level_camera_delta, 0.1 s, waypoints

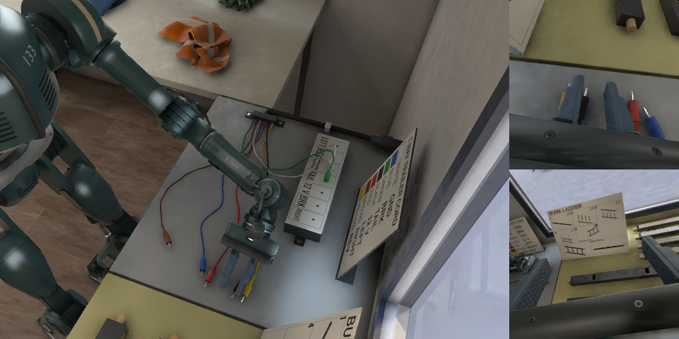R -425 486 133, 93 34 -17, -22 9 -97, 110. L -8 890 424, -38 57 -73, -89 -1 45, 25. Base. Camera 919, 3 77 64, 100 -4 0

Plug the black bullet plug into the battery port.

R500500500 L503512499 B500500500
